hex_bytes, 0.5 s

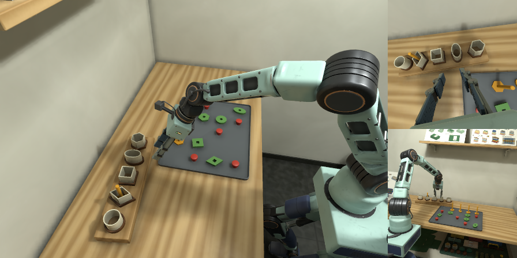R -119 641 529, -51 86 -2, -2 1 100, 46. Base. Camera 1606, 1 71 70, 100 -1 0

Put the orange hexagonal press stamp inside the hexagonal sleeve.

5F0D306FE72275D983AB0800800800
